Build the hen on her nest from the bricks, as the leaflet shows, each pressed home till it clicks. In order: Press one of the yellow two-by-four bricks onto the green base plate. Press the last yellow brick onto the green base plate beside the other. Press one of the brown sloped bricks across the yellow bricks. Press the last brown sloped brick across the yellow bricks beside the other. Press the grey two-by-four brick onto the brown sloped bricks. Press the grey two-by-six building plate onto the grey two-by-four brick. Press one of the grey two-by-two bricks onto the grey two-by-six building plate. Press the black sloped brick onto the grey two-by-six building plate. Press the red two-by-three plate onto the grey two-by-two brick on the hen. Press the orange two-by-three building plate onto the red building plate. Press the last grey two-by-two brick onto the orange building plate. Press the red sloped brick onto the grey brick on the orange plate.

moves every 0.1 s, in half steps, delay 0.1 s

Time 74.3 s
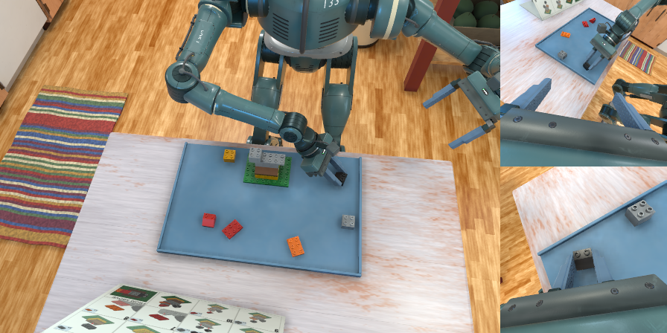C560 R546734377561574470455501411031e444680421 L596687386426564480473499596110e649705449

R474438506500494500500
R449432509500488500500
R422440515500484500500
R404452519500480500500
R397460522500478500500
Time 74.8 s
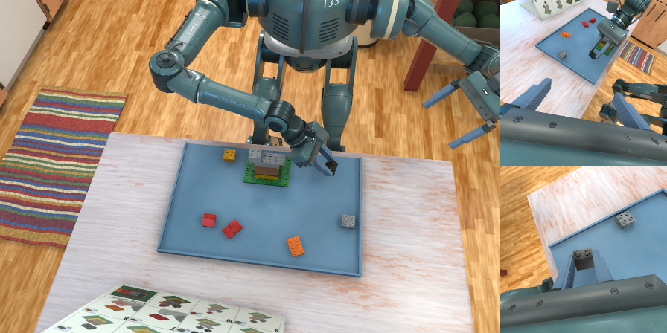C560 R533720379563573475463500407031e429672428 L596687386426564480473499596110e649706449

R399466523500478500500
R402468523500478500500
R414478519500480500500
R431490514500484500500
R454506509500490500500
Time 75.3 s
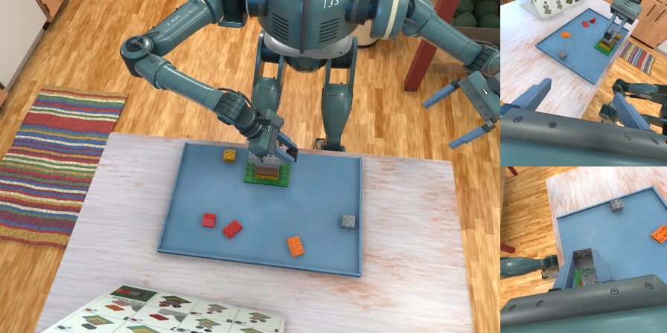C560 R508712385567573487481499402031e414674441 L596687386426564480473499596110e649706449

R479518505
R494520501
R500512500
hold
hold
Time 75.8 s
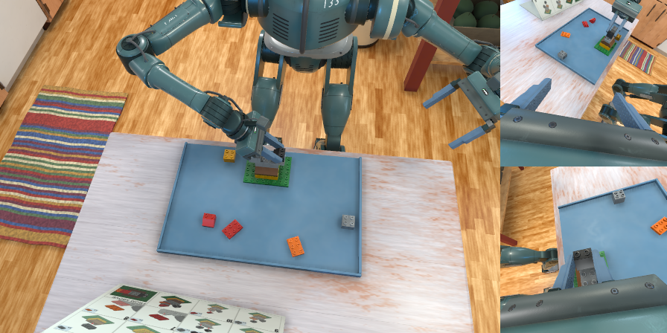C560 R504715386567573489484499401031e412676443 L596687386426564480473499596110e649706449

R500500500
R500502500500498500500
R498508499
R501510498
R501508498
R500506500
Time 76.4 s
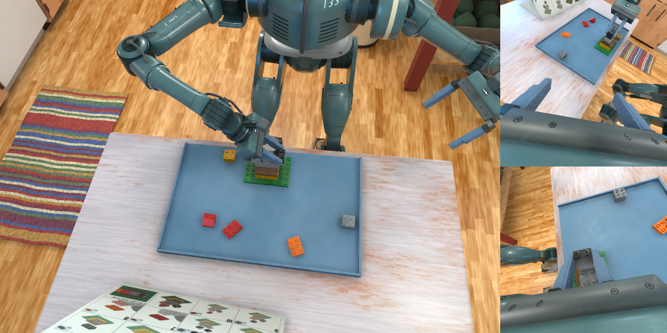C560 R504716386567573489485499401031e413677443 L596687386426564480473499596110e649705449

R500506500
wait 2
R500508500
R500512500500500503500
R500514500e501498498
R500518500e501498498
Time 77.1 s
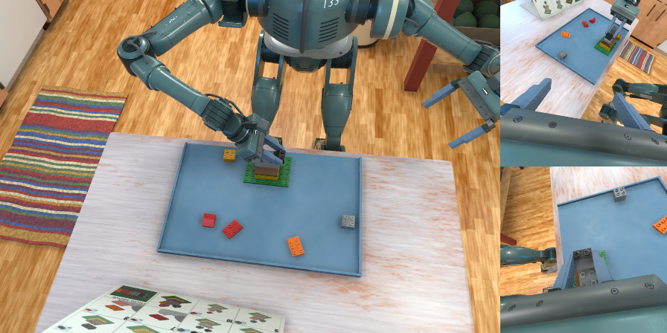C560 R504717386567573489485499401031e413677443 L596687386426564480473499596110e649705449

R500518500e501498498
R500518500e501502498
R500520500502500504500
hold
R500518500
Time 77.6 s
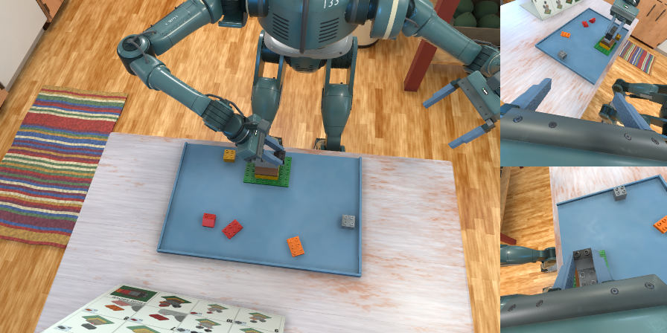C560 R504718386567574489485499401031e413676442 L596687386426564480473499596110e649706449

R500516500499500504500
R500512500500500503500
R500506500
R500504500
hold
R500504500500500500500
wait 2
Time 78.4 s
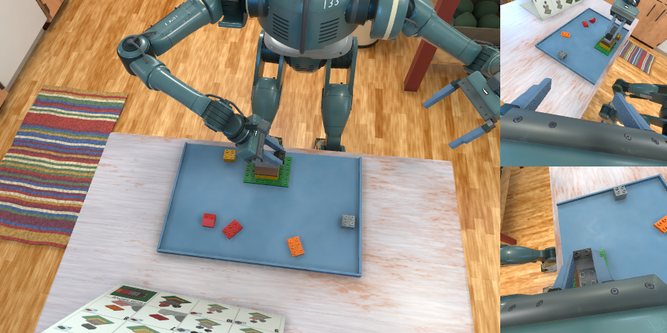C560 R504718385567574489485499401031e413676443 L596687386426564480473499596110e649706449

R500502500500500500513
R500500500500500500517
R500498500
hold
hold
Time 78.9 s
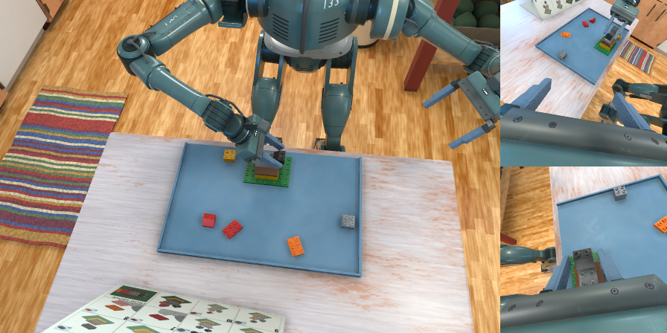C560 R504718386567574489485499401048e413676443 L596687386426564480473499596110e649706449

R500498500
R498488499
R497474498
R491454486500506500500
R481442471500512500516
R463460448498522499500
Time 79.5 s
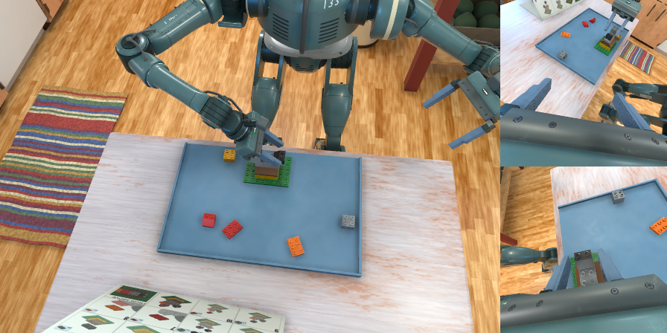C560 R503711384567573487482499402048e412673443 L596687386426564480473499596110e649706449

R447492430500532497500
R438522418499538494500
R440538419498538496500
R442544420498536496500
R442542420498536496500e505512496
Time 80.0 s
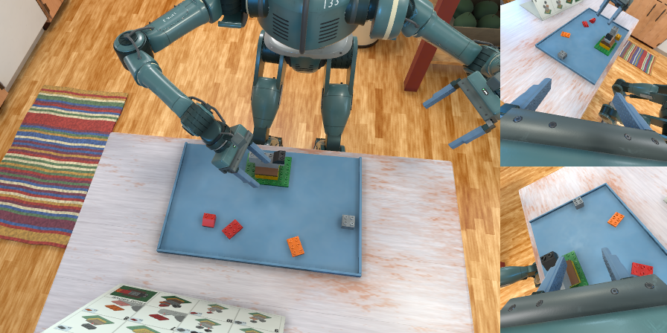C560 R489712365562571468454500411064e411675444 L596687386426564480473499596110e649706449

R440546419497538498500e508512493
R443544422497536498500e512510487
R447544427497534498500e515514483
R454534437497528498500e514516488
R471532462498518499500e511518491
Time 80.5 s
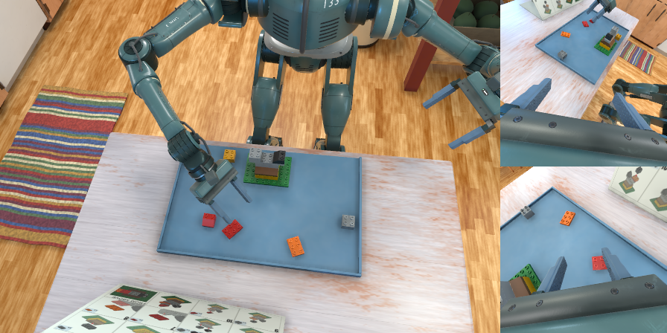C560 R474723345551569449429500429064e415679441 L596688386426564480473499596110e649705449

R487526483500508500500e508508493
R498518496499504502500e504502495
Re500502500
hold
hold
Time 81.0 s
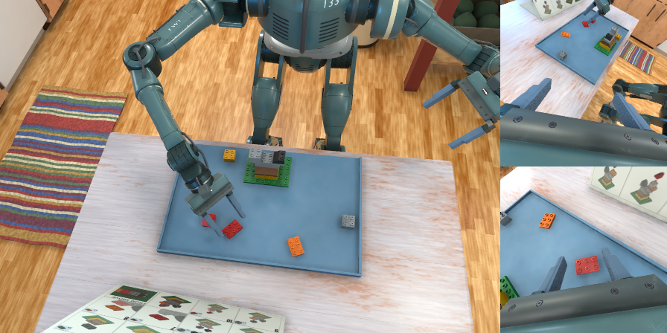C560 R471728342548568445425499434064e415680440 L596687386426564480473499596110e649705449

R500506500
R500514500
R500528500501498498500
R500536500
R501530498
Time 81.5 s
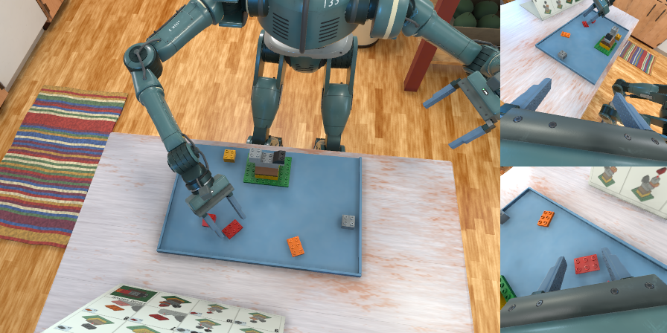C560 R471732342549568446425500433064e416683440 L596687386426564480473499596110e649705449

R501520498
R500510500
R500504503500500500460
R502500501500500500460
R500500500500500500460
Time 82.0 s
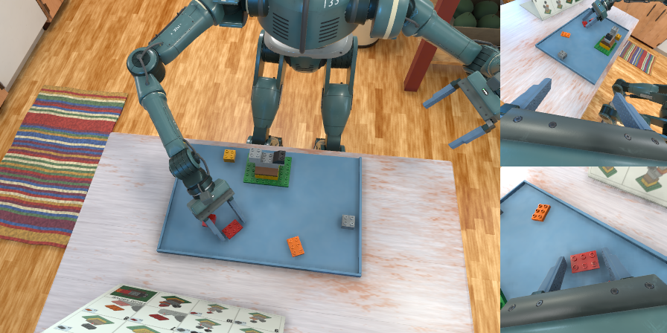C560 R471736342549568446425500433059e417684440 L596687386426564480473499596110e649705449

R500500500500500500460
R500500500500500500460
R500500500500500500490
R500498500500500500490
R500488500500500500490
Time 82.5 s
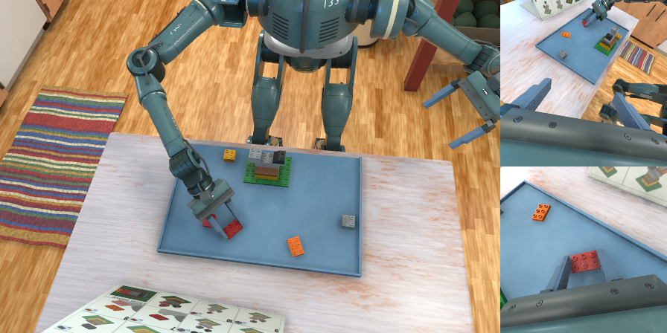C560 R471736342549568446425500433047e417684440 L596687386426564480473499596110e649705449

R500474503500502500500
R502448511500506500500
R506430522500514500500
R512426541502524501500
R518436557502532501500
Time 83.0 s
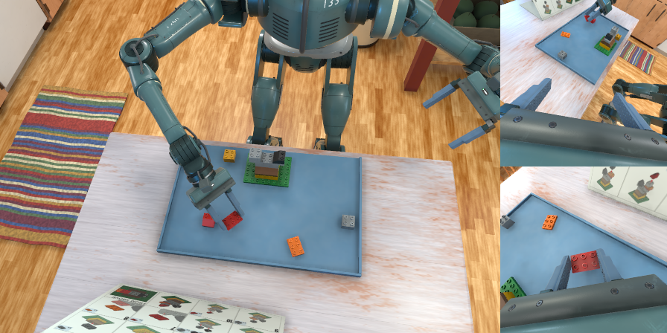C560 R473722346543568441419500441047e412675443 L596687386426564480473499596110e649705449

R521448570502538501500e471464533
R522464575500542500500e478484526
R524470582500546500500e489492515
R528470587500550500500e501488498
R528472590500554500500
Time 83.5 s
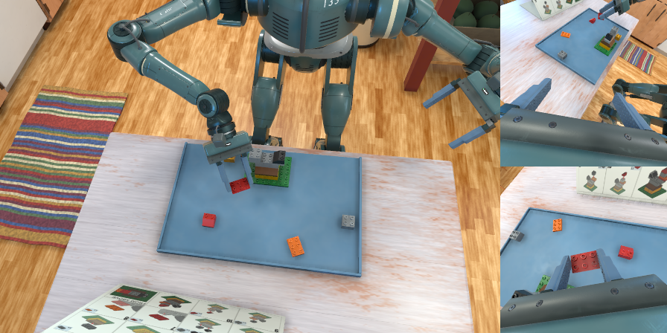C560 R479712367518569429403499475047e408669448 L596688386426564480473499596110e649706449

R528470590498554499500
R525478585500550500500
R519492569500540500500
R515506548502528501500
R507518525503514500500
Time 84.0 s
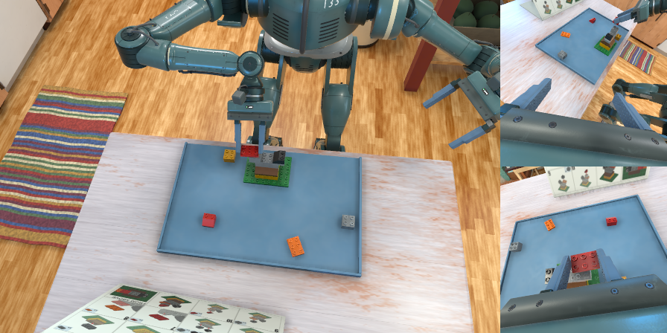C560 R485708386490567427401500513047e416668439 L596687386426564480473499596110e649706449

R501522508e510502493
Re502500497
R503504500500500500500
hold
hold
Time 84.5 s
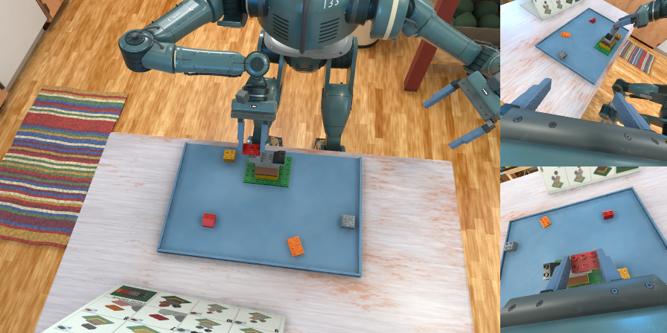C560 R485711387489568428401500516047e417668437 L596688386426564480473499596110e649706449

R498506499
R500510497499500502500
R501510498
R501506498
R500504500
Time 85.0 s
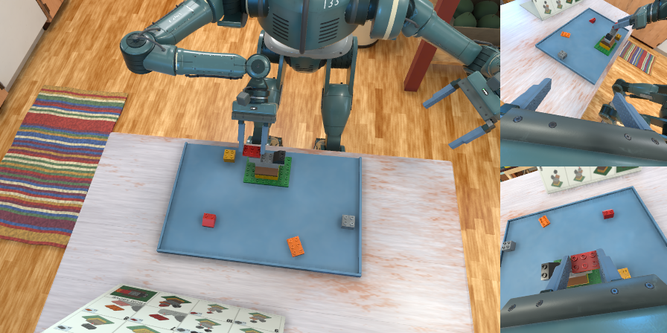C560 R485712387488567427401499516047e418669437 L596687386426564480473499596110e649706449

R500506500
hold
hold
R500508500
R500514500502500501500
R500516500503500502500
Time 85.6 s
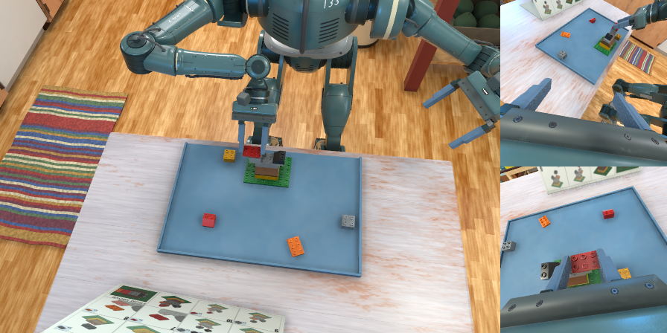C560 R485712387488567427401500516047e418669437 L596687386426564480473499596110e649706449

R500520500
R500518500
R500520500
R500520500504500501500
hold
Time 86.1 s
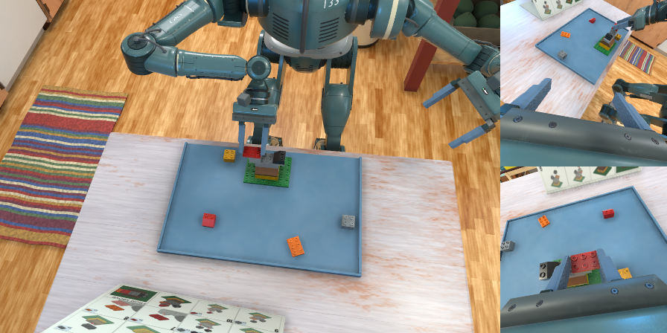C560 R485713387487566426401499516047e418670437 L596687386426564480473499596110e649706449

R500520500506500499500
R500518500
R500512500
R500506500
R500506500503500500500
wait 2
R500502500502500501513
